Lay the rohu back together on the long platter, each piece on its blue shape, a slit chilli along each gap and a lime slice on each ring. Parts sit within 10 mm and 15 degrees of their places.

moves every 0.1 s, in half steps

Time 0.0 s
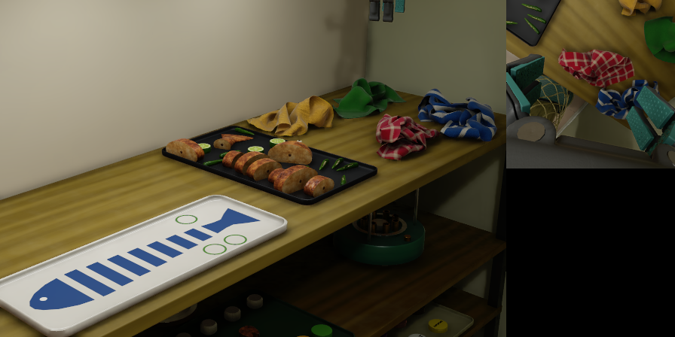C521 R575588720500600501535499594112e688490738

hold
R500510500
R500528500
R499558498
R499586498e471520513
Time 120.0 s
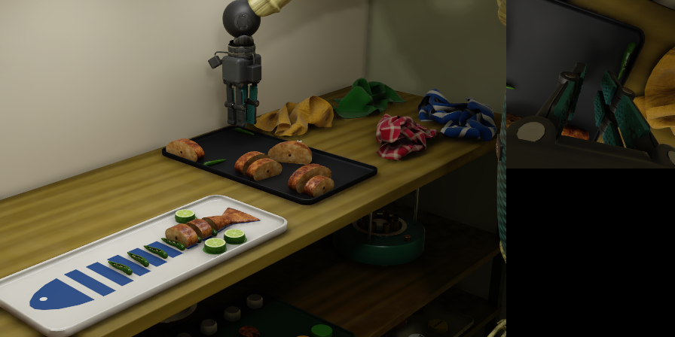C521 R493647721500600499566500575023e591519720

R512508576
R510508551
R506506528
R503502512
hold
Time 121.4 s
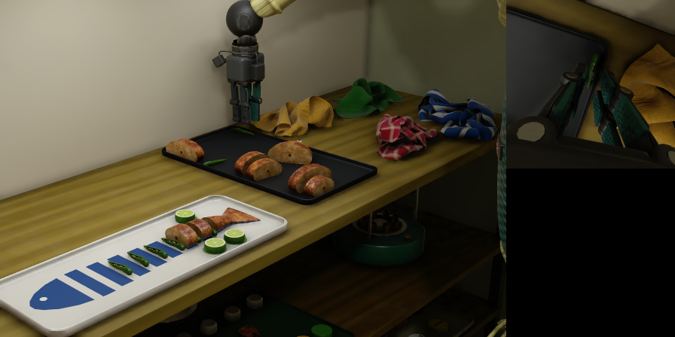C521 R495650731502600502566497575016e593522722

R498508495519500485500e444482457
R497514493524502480500e426482443
R498516495522500481500e427488445
R498516496517500484500e444496457
R499514498509500491500
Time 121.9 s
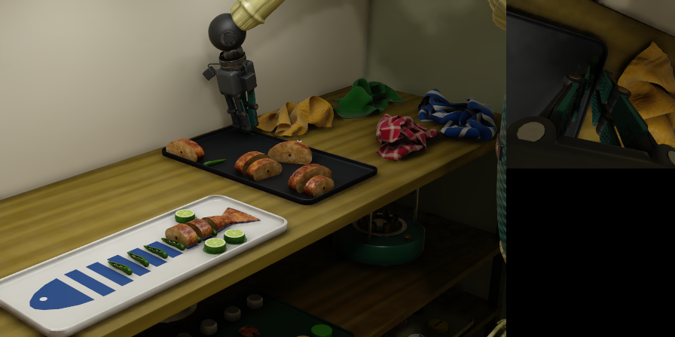C521 R494654730518596520564474572015e576519710

R502512499505500496500
R502508499502500499500
R499506498
R499504498
R499504498
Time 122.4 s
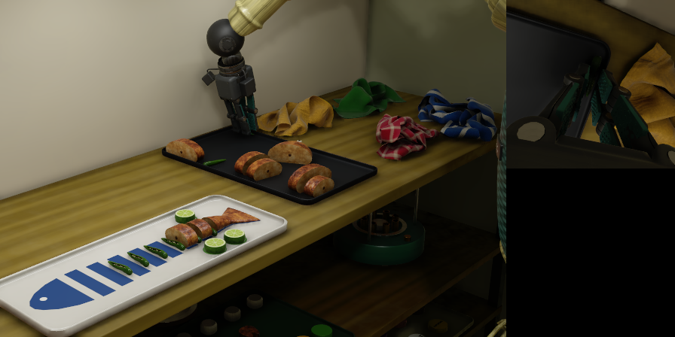C521 R494656730518596521564472572015e573520709

R502504499
R502502499
hold
R499500498
R499502498
hold
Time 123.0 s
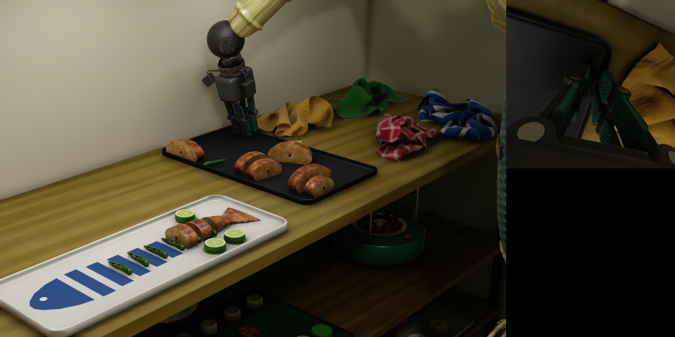C521 R494657730518596521564472572015e573520709

R498500495
R494500492
R490502487
R486502482
R485502481
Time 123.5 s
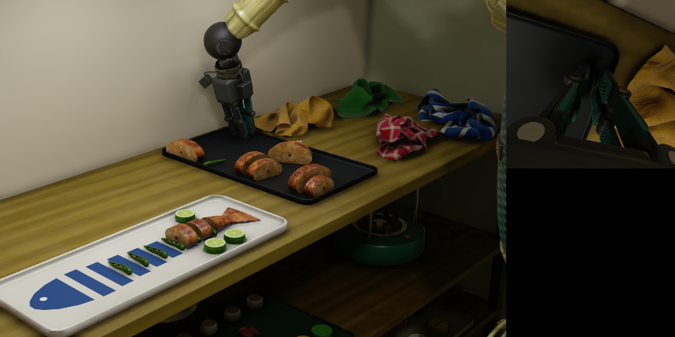C521 R492657727518596521564472572016e571520707

R486500482498500501500
R491492491489500509500
R500484500480500518508e567506557
R515476515475500522500e593512575
R524476524479500521500e596514571
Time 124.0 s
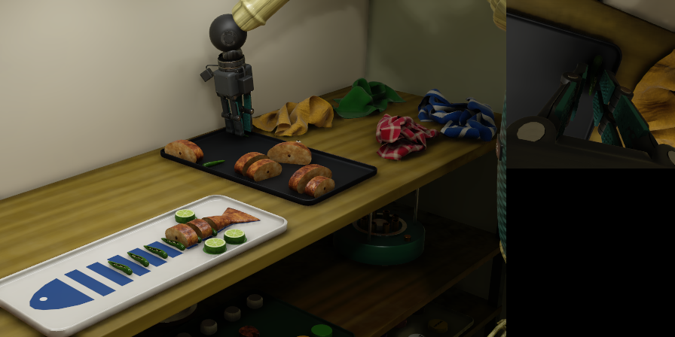C521 R492654727508599509566488574024e581522716

R514480516483500516500
R504486505489500509500
R500494500495500504500
hold
hold
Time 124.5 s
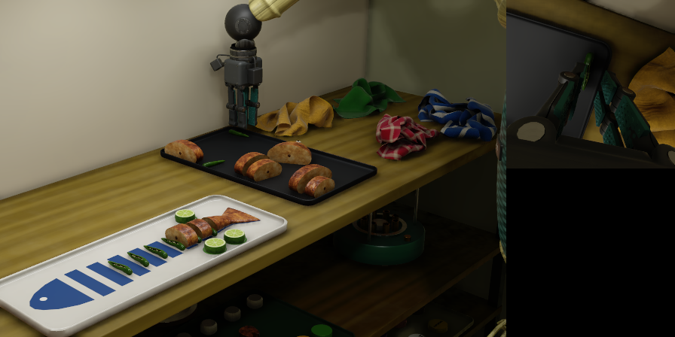C521 R493651729500600500566500575024e592524723

hold
hold
hold
R502500499
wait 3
R489506496500496500494
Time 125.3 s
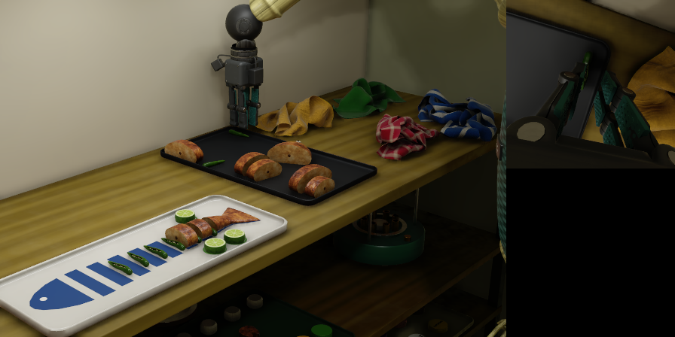C521 R494652729500600500566500575024e592524723

R480514494500490500500
R480522496500492500500
R490524498500496500500
R497516497
R499510498
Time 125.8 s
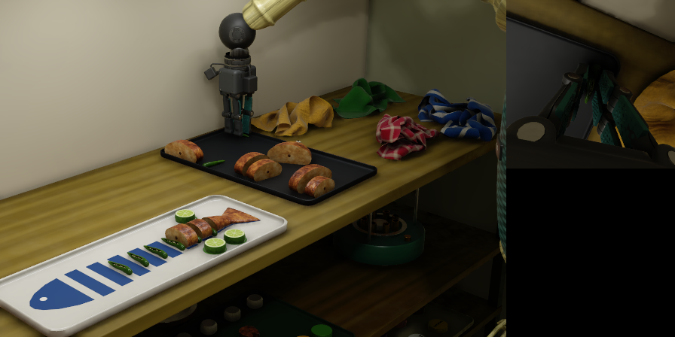C521 R490657728500600500562500578018e587528723

R499506498
hold
hold
R501500497500500500491
hold
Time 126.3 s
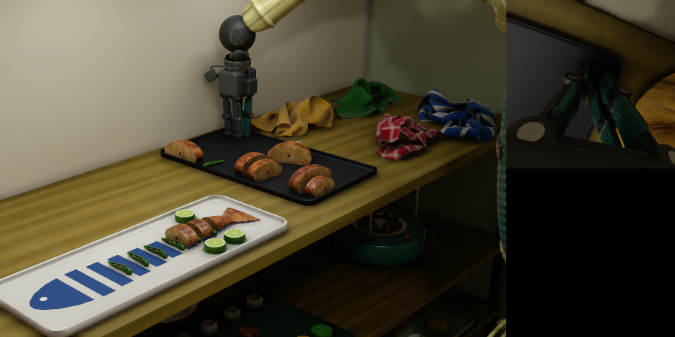C521 R490658728500600500562500578017e587528723

hold
R500498500
R500494500
R499478498
R499464494500498500500
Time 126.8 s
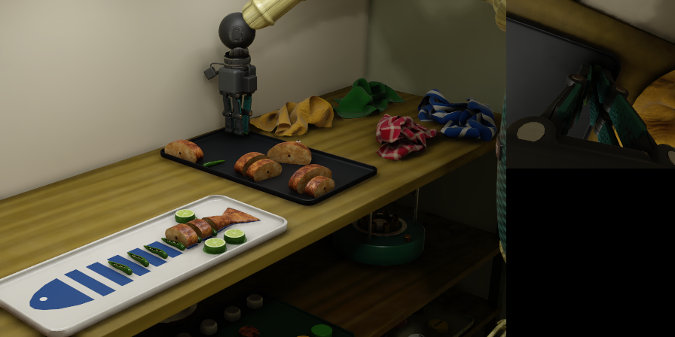C521 R490655728500600500562500579011e587527723

R493462470500486500500e509486496
R486470445500472500500e499488492
R481478428500464500500e485488485
R479484419500462500500e478488481
R480490417500462500500e476492480
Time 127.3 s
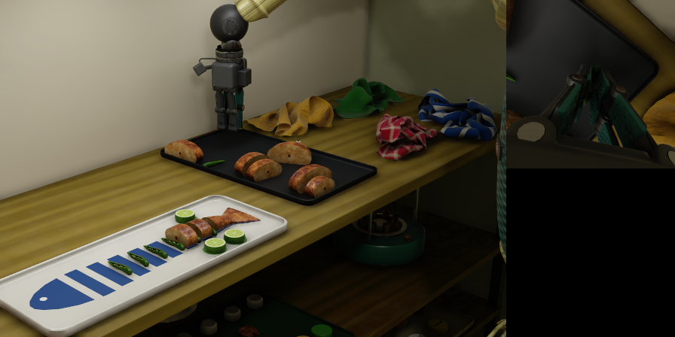C521 R485649711500600500537500593011e586523719

R480490417500462500500e474494481
R478492418500462500500e471496480
R477494416500462500500e470498478
R477494416500462500500e470498476
R477494416498460501500e470498476
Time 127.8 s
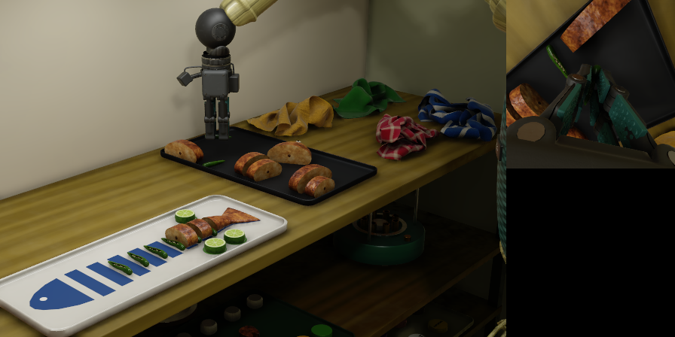C521 R479647688500600500501500600011e578522713

R480496417498460501500e467500475
R481496419500462500500e467502475
R477494416500462500500e465502472
R477496416498462501500e464504473
R477498416498462501500e463504471
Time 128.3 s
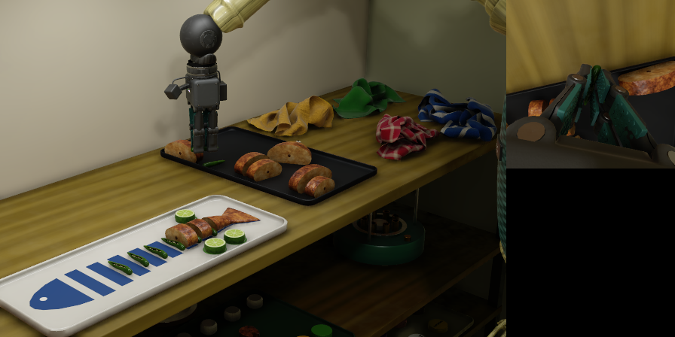C521 R473646665500600500464500593011e567522705

R479498419501462502500e465506470
R478498418500462500500
R477496416498462501500
R477498416498462501500
R478498418500462500500e462512464
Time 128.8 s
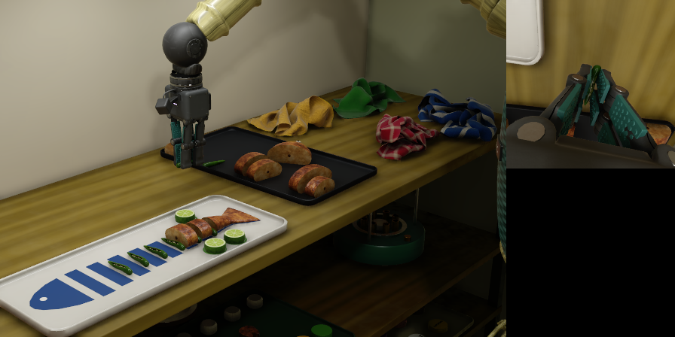C521 R468646644500600500435500576011e557523695

R478498418500462500500e463514466
R478500418498460501500e461514463
R478500418499462503500e462514460
R478500418501462502500e461516458
R478500418500462500500e462516455
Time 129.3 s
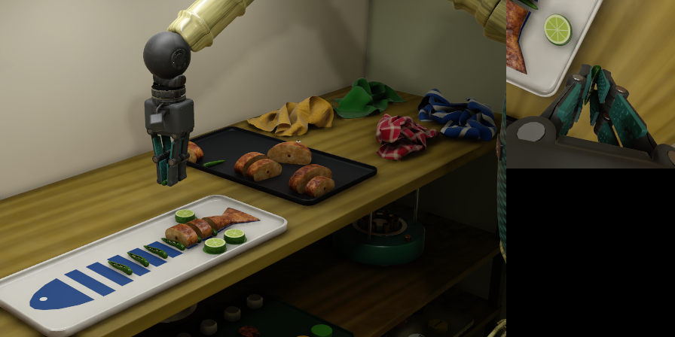C521 R461646619500600501410500544011e546527684

R478500418498462501500e464516455
R477500416498460501500e464520455
R478500418500462500500e463522453
R477502416500462500500e464522450
R477502416498462501500e466522449
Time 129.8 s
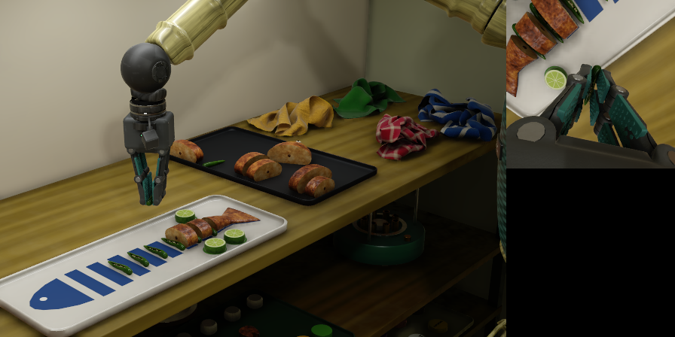C521 R455646596501600500400500509011e535533670

R478502418498462501500e468524449
R478502418501462502500e469524446
R478502418501462502500e470526443
R478502418498462501500e472526442
R478504418498462501500e472530442
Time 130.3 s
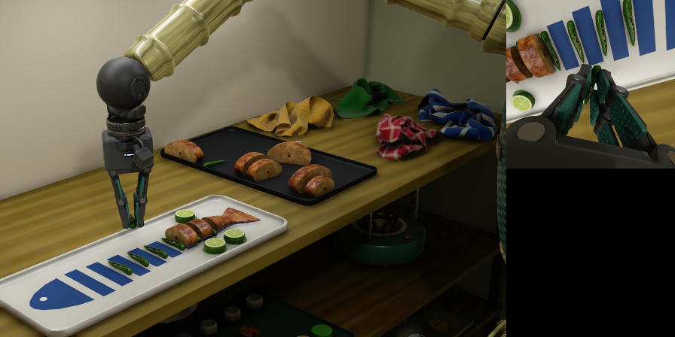C521 R449647574500600500404500472011e527540654

R477504416498460501500e473532440
R478508418500462500500e476532436
R480508417501462502500e477532434
R481508423499462503500
R482510431498462501500
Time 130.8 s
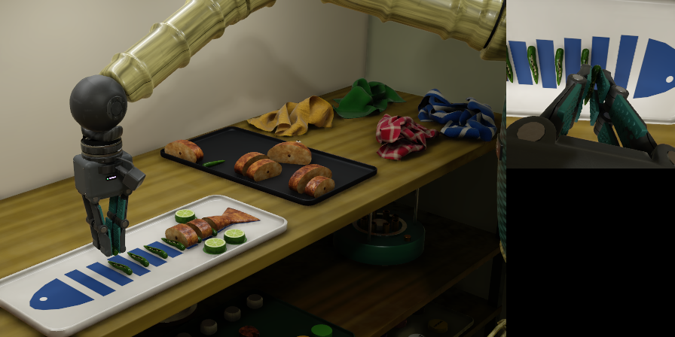C521 R443649551500600500421500439011e520549637

R486512449500464500500
R491512469499468503500
R496506486499482503500
hold
hold
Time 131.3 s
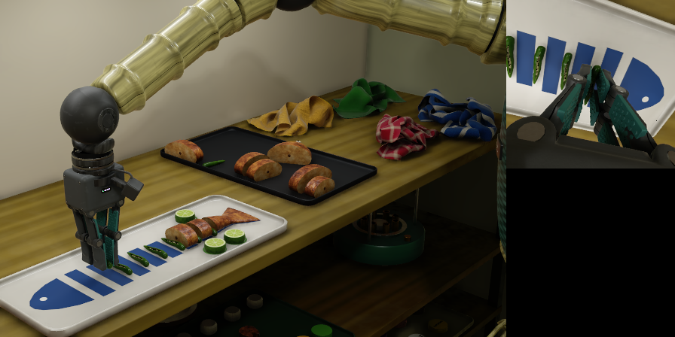C521 R441651545500600500433500425011e518553630

R500500500500500500500
hold
R500502500
R499514498
R498526496e495524498
R499526498e496522500
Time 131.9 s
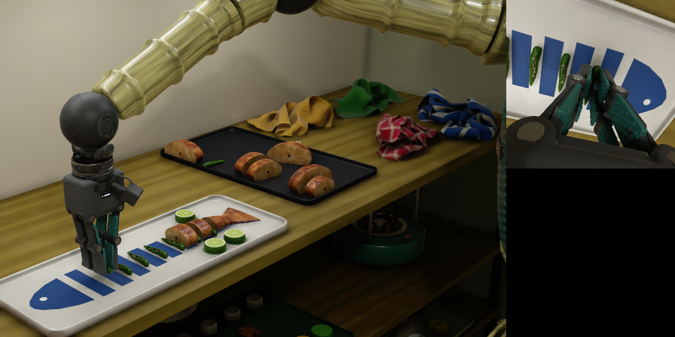C521 R441654545500600500434500425011e518556629

R498520501
R500510500
R502506499500500500511
hold
hold
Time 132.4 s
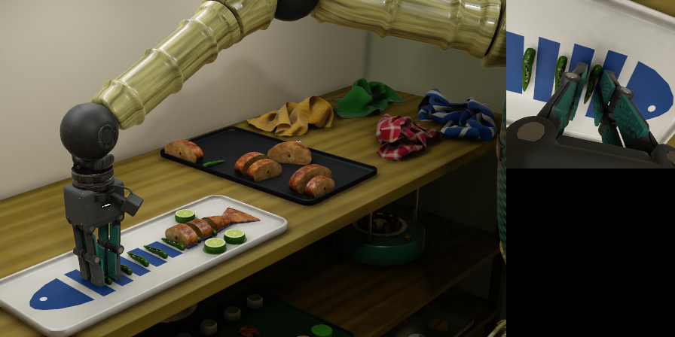C521 R441657545500600500434500425022e517558629

hold
R500496500
R500480500
R502464504
R508460527500504500500
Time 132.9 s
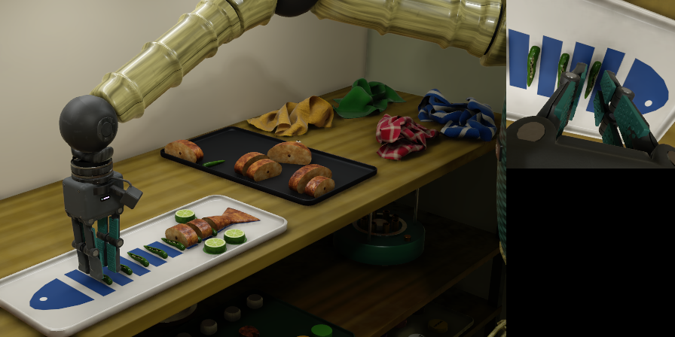C521 R441653545500600500434500425022e518555630

R518468555500512500500e515466557
R523476584500522500500e520464579
R526482598499532498496e526462587
R530486601499536498500e530460585
R531490602502538499500e533464584
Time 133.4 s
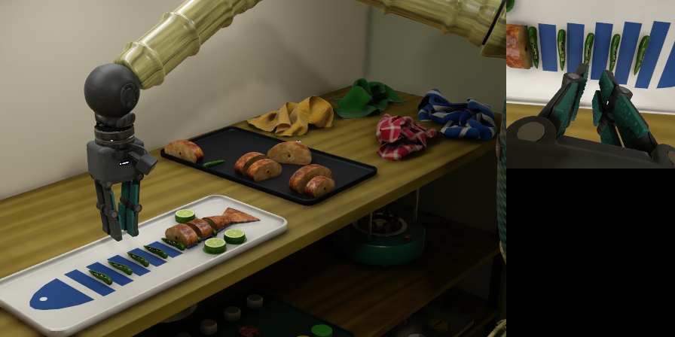C521 R447647568500600500418499442018e524544650

R528492601502538499500e534470581
R529494603499538498500e537470578
R528494601499540498500e540472574
R530496601501538497500e541476572
R528496601502538499500e542478569
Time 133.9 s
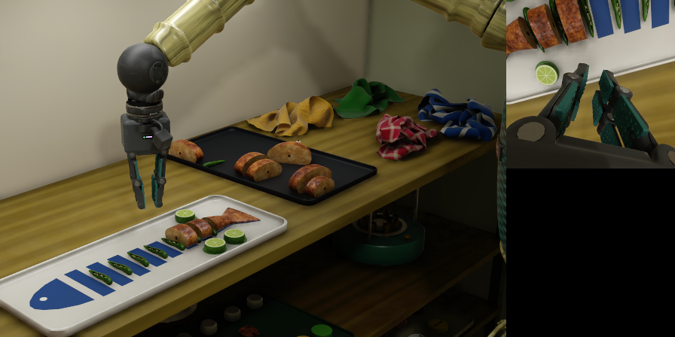C521 R455645596500600500403500476018e535536672

R528498601502538499500e546478567
R530498601501538497500e547480565
R528496601499538498500e548482564
R529498603500538500500e550484563
R528500601502538499500e550488558
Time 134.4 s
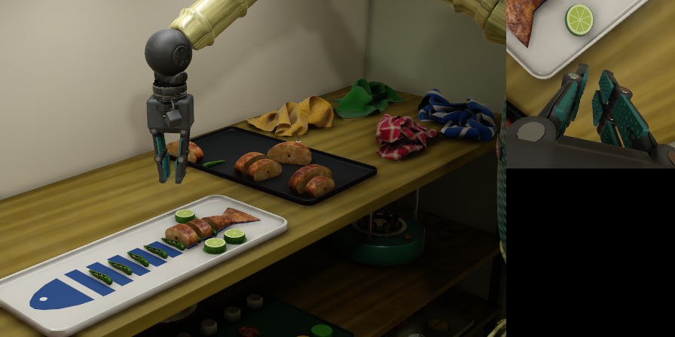C521 R463645625499600499401499513018e548531690

R528500601502538499500e551490556
R528500601502538499500e553490555
R530500601499538498500e552492553
R528502601500538500500e553494551
R528504601502538499500e552498547
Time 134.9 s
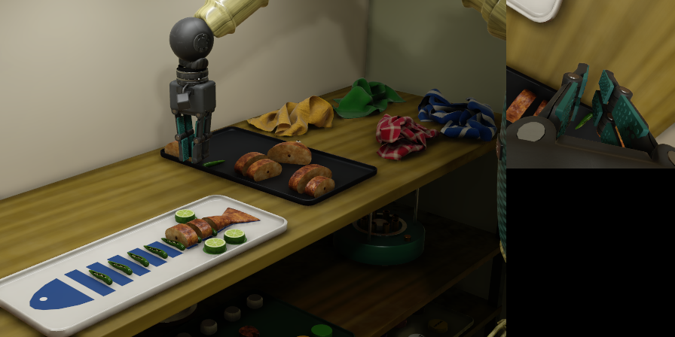C521 R471645653499600499412500548018e563529706

R526504598501538497500e550500543
R523504586502538499500e542500536
R521504572502534499500
R516504550502524499500
R508504532500516500500
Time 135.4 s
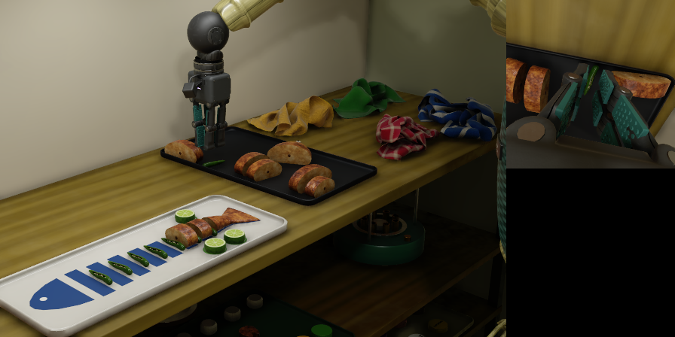C521 R477646675500600500432500573018e574529715

R502502514
R502500504
R501500497502500499500
hold
R499500498500500500503
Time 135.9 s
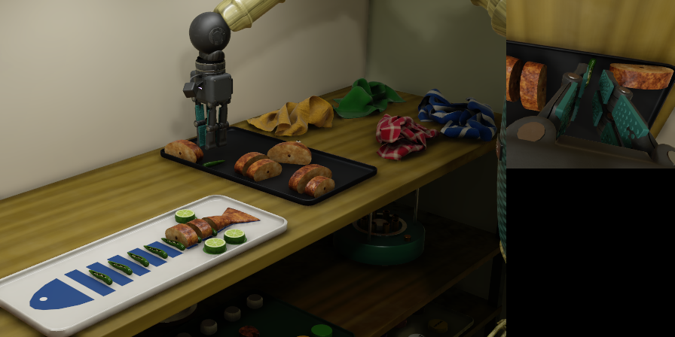C521 R477647677500600500434500576018e575529716

R505514498500502500500
R508530494
R506540495500502500500e487518501
R501540497e488522503
R500532500
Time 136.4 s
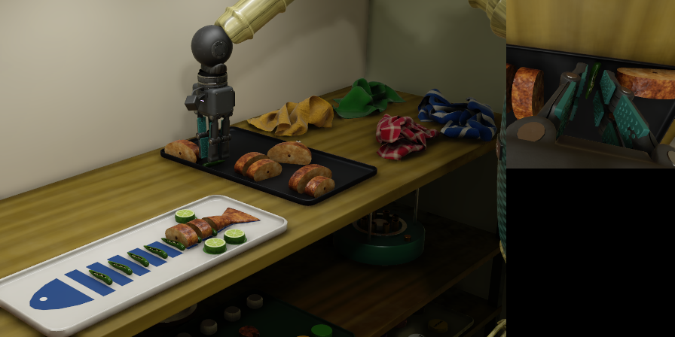C521 R478655676500600500436500577021e573532716

R500518500
R502508499
R501504497
hold
hold
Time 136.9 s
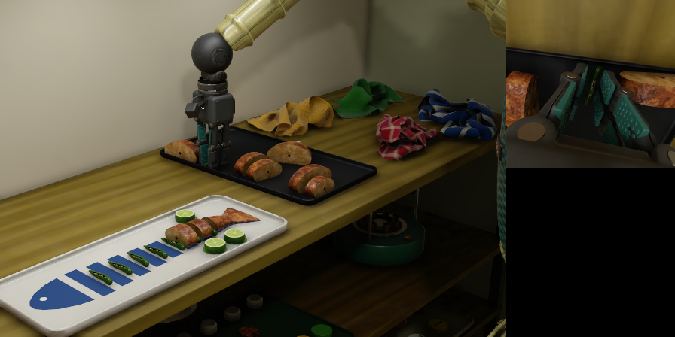C521 R478658676500600500436500577021e572534716

R500500500500500500488
hold
hold
hold
R502496499
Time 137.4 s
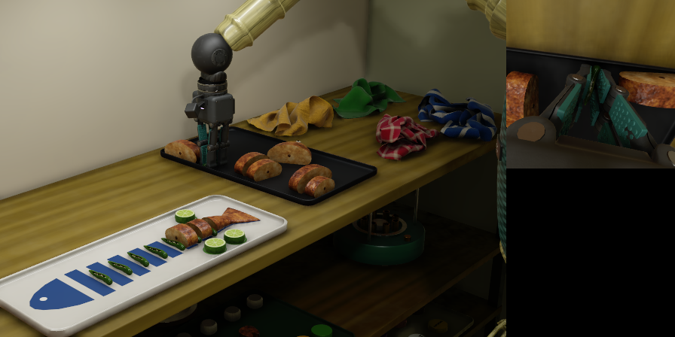C521 R478658677500600500436500577011e572534716

R502486499
R501474497
R501462497
R499458494500498500500
R489468466500492500500e492490488
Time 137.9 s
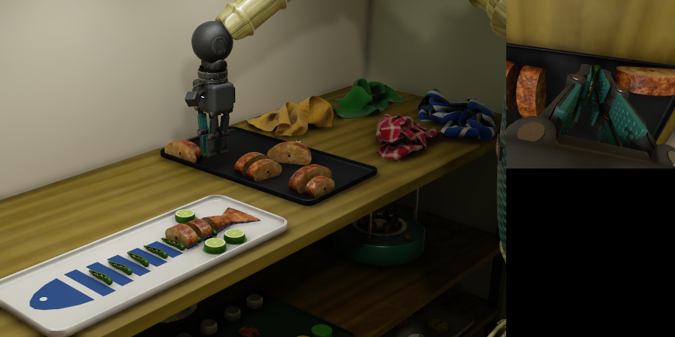C521 R479652676500600500436500576011e574530716

R479480433502484499500e468494473
R470490408502474499500
R467492397500466500500
R467494392500464500500e443502447
R467496392498464501500e444508448
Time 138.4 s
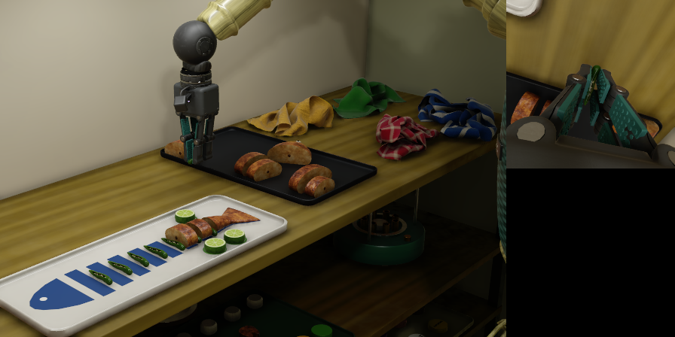C521 R471647652500600501418500558011e561529704

R465498393498462501500e445508446
R465496393500462500500e443510442
R467498392500462500500e447512441
R468498394499464503500e448514438
R468498394499464503500e450516437
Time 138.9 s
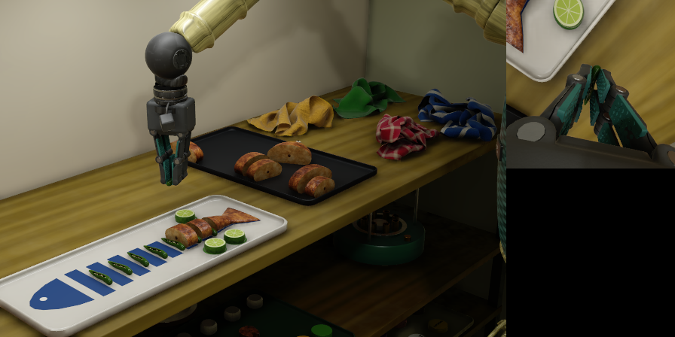C521 R461647622500600500403500525011e546532687

R466498395498464501500e448518433
R467500392500462500500e452520432
R467502392500462500500e452524427
R466500395498464501500e456526427
R465500393499464503500e457528425
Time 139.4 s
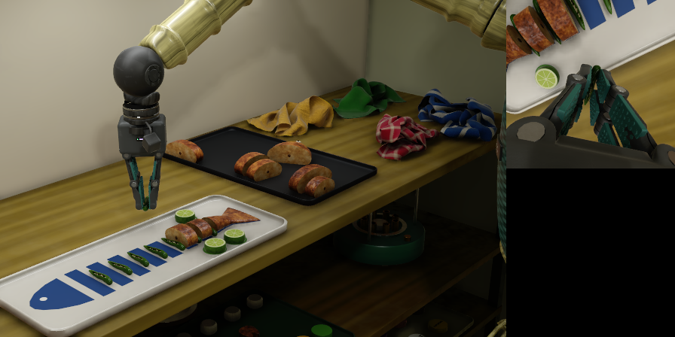C521 R452647592501600500401501489011e532538667

R468502394499462503500e462528425
R467502392498462501500e460532417
R467504392500464500500e464538415
R467504392501464502500
R466506395499462503500
